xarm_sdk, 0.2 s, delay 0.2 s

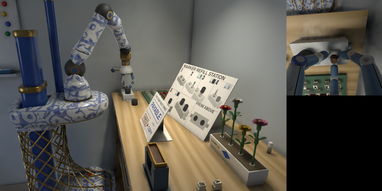R 366 235 70, 0 0 -100, 55 83 0, 31, tips 0 -24 146, 20 11 146, -20 12 146. Base. Camera 198 -1238 488, 18 93 -31, 98 -19 0
arm.set_servo_cartesian([365.8, 234.5, 70.0, -179.8, 0.3, 146.4])
arm.set_gripper_position(185)
arm.move_thumb(0.0, -24.1, 146.3)
arm.move_index(20.3, 11.5, 146.2)
arm.move_middle(-19.8, 11.5, 146.5)
base.move(0.0, 0.0, 0.0)

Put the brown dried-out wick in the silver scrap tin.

arm.set_servo_cartesian([365.8, 234.7, 69.7, -179.9, 0.3, 146.4])
arm.set_gripper_position(122)
arm.move_thumb(0.0, -19.4, 146.7)
arm.move_index(15.1, 9.0, 146.5)
arm.move_middle(-14.3, 8.0, 146.8)
base.move(0.0, 0.1, 0.0)
